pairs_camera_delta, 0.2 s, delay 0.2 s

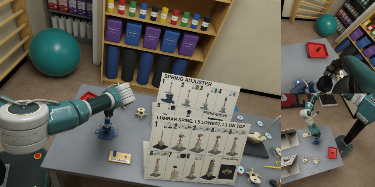R -144 77 873, -16 72 68, -37 -68 64, 36, tips 16 21 124, 24 73 126, 6 72 126, -10 43 56, -22 42 51. Base. Camera 846, 16 -72 -67

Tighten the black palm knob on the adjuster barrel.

position x=+0 y=+0 z=+2 rotation rx=+7.7 ry=-35.7 rz=-33.1 grip=+7 thumb thumb_x=-1 thumb_y=-4 thumb_z=+0 index index_x=-1 index_y=+3 index_z=+0 middle middle_x=+0 middle_y=+4 middle_z=-1 ring ring_x=+0 ring_y=-1 ring_z=+6 little little_x=+1 little_y=-4 little_z=+7 | base forward=+0 left=+0 turn_left=+0.0
